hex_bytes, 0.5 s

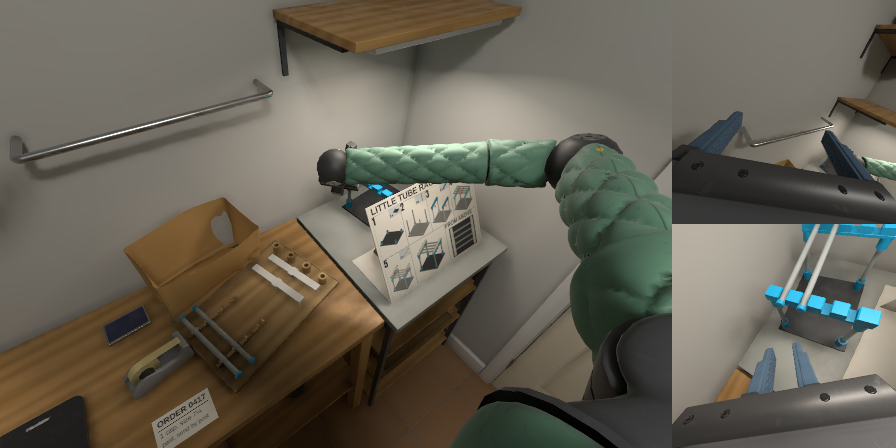R 26 604 769, 13 77 62, 97 2 -24, 25. L -515 132 314, 3 7 100, 100 -6 -3, 110. Base. Head -22 45. Camera 812, 0 71 71, 100 0 0

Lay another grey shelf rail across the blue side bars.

33A55F5699607C961BC6E7FE7FB800800800800000800800800800800
